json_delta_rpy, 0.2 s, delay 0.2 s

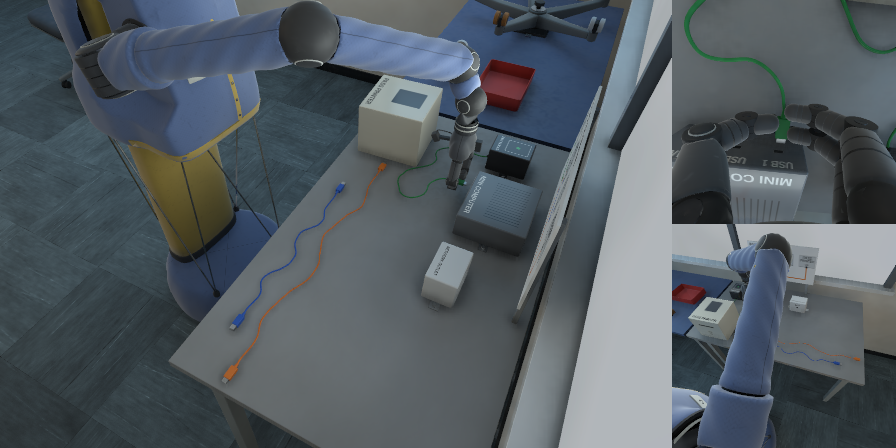R 842 226 42, 3 -1 -100, -18 98 -1, 7, tips 0 -18 158, 15 10 159, -15 15 160. Base. Camera 1153 -809 976, -39 55 -73, 82 57 -1

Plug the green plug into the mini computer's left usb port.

{"arm": {"position": {"x": 3.3, "y": 1.1, "z": 0.7}, "rotation": {"roll": -0.3, "pitch": 0.6, "yaw": -0.5}, "grip": 0.00}}
